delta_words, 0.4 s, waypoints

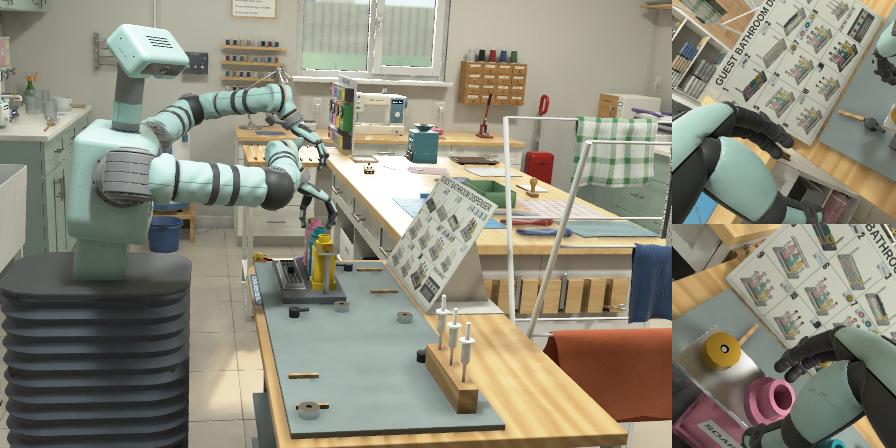R -28 480 1948, 0 100 -4, 99 0 16, 52, tips 13 7 105, 20 71 106, 6 72 106. L -59 356 2118, 0 100 0, -98 0 18, 52, tips 12 -7 104, 20 -71 105, 5 -72 105. Base. Camera 631, 1 24 97, 100 -5 0

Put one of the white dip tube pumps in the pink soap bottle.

R right 9 up 33 near 22 close 1t500501500i499500500m500500500 L right 0 open 1t500500500i500500500m500500500 B500500500
